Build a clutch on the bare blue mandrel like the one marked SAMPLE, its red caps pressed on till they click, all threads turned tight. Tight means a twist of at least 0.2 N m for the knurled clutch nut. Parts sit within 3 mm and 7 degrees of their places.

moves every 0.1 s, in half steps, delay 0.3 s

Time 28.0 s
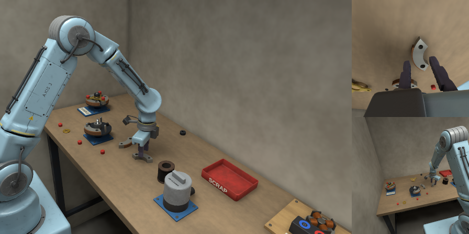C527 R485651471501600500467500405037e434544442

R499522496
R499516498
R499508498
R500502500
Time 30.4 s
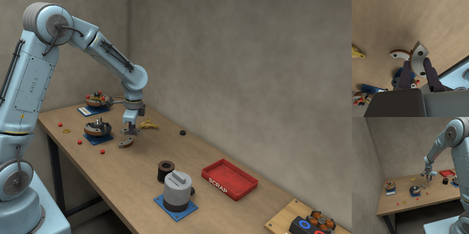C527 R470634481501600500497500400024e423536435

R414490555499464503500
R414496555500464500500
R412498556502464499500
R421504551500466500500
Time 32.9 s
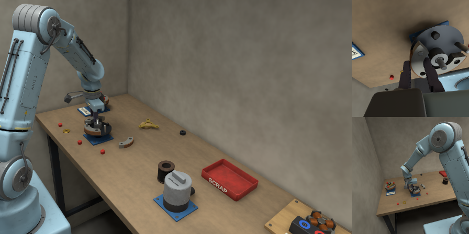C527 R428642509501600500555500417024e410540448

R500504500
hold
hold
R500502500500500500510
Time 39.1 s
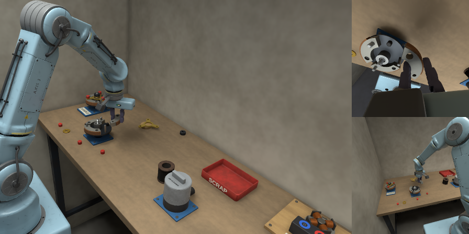C527 R451634494501600500599499490024e422536435

R487510505
R496508501
hold
hold
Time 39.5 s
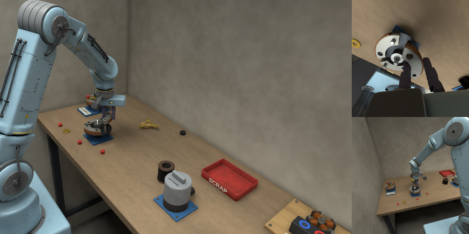C527 R443635498501600500600499507024e420536436

hold
R502502499500502500500
R502504499
R502508499498504501500
R500512500
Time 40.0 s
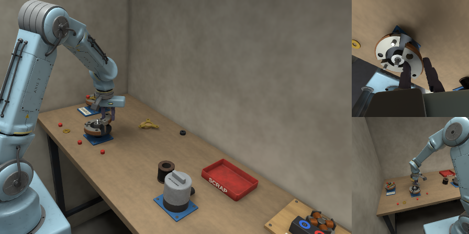C527 R443636498501600500600499507024e420536437

R500518500
R500522500
R500522500
R500518500
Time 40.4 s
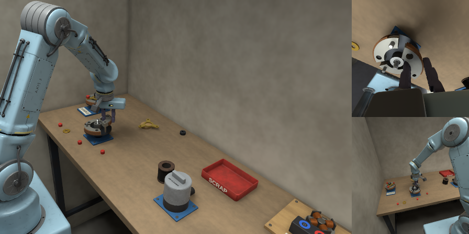C527 R443639498501600500600499504024e421537438

R500516500
R502518499
R502512499
R500506500
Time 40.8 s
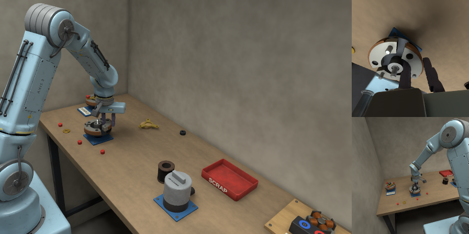C527 R443643498501600500600499505024e422539440

hold
hold
R500504500501500502510
R500504500500500500505
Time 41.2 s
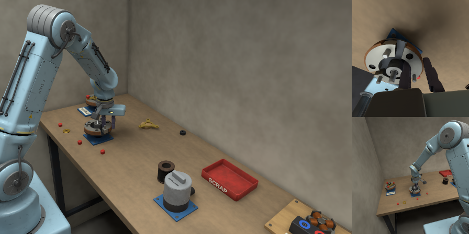C527 R443645498501600500600499505024e422539441

R502502499500500500500
hold
R500498500
R497494499
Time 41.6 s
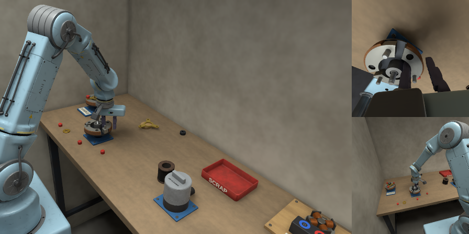C527 R443646498501600500600499505030e423540442

R497490499
R500486500
R500478500
R500468500
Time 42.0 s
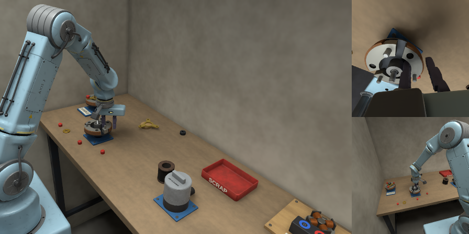C527 R443645498500600500600500505030e422539441

R503460503
R510458509
R525468525
R544482547500498500500
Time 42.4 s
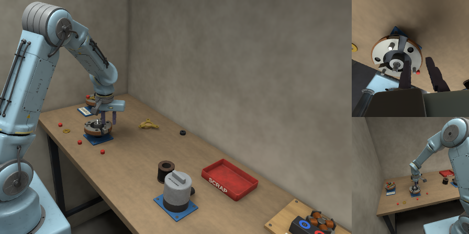C527 R443639498500600500600500505030e421538439

R561496562500496500500
R569502572500496500500
R572508573
R572514573500498500500
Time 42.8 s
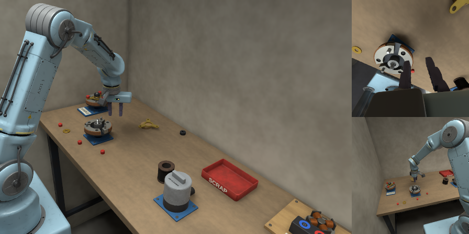C527 R450633505501600500600499506030e423538439

R572520573500496500500
R568528570500496500500
R561536562502496499500
R550542551
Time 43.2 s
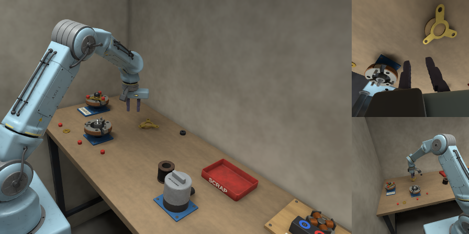C527 R466635520500600500600500508030e433549452

R535540534
R521538522500498500500
R509530512
R501522504
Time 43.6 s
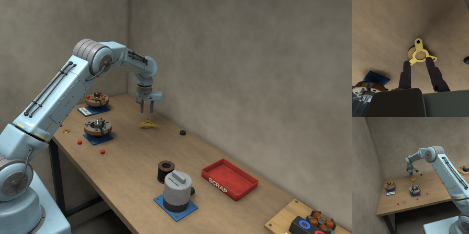C527 R478643533500600500599500510030e442565463

R500512500
R500506500
R500504500
hold
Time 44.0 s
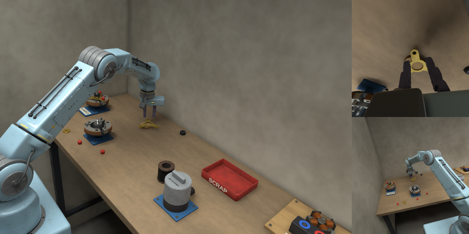C527 R480649535500600500599500511030e445571467

hold
hold
R500506500
R500514500
R500520500
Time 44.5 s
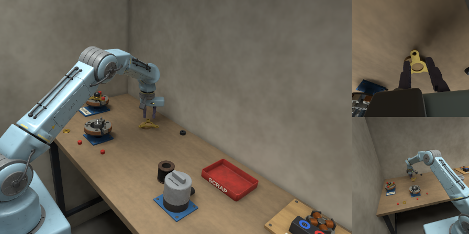C527 R480650535500600500599500511030e445571467

R500522500
R502516499
R503508501502500499500
hold
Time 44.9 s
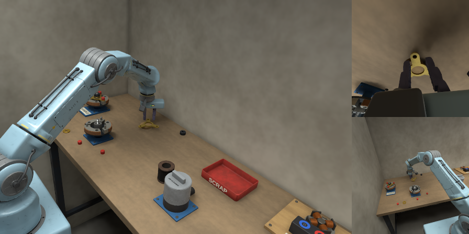C527 R480653535500600500599500511030e445572468

hold
R500500500500500500470
hold
hold
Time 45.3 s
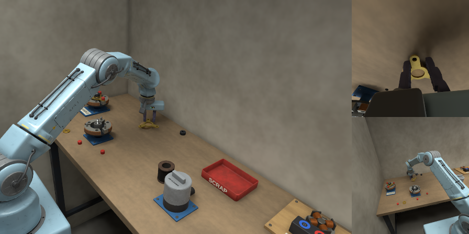C527 R481655535501600500599499511030e446573468

hold
hold
hold
hold
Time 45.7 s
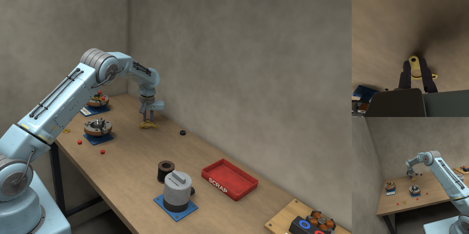C527 R480655535501600500599499511017e446573468

hold
R500494500
R500486500
R500472500
R499462498
R491452495500502500500
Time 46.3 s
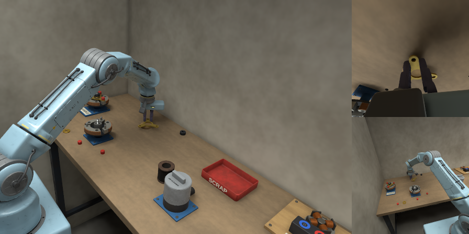C527 R480654535501600501599499511017e446573468

R480444487500506500500
R457446474498508501500
R440452461498508501500
R425462452500508500500
